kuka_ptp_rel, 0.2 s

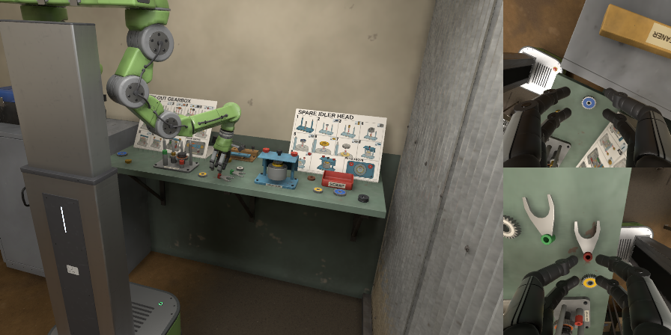R joints 30 -32 63 64 145 128 -74, 373 -314 50, 0 21 -98, -100 0 0, 25, tips 18 -20 146, 18 20 146, -18 21 146, -18 -21 147. L joints 20 -32 77 69 118 150 -57, 409 317 170, 0 0 -100, 90 43 0, 50, tips 18 33 146, 18 -33 146, -18 -32 146, -18 33 146. Torso joints 803. Base. Camera -944 -836 626, 89 25 -37, 29 -96 4

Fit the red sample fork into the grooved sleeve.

R: PTP_REL {A1 -0.23, A2 0.11, A3 -0.82, A4 0.17, A5 0.58, A6 -0.93, A7 0.71}
R: GRIP(25.1)
L: GRIP(49.9)
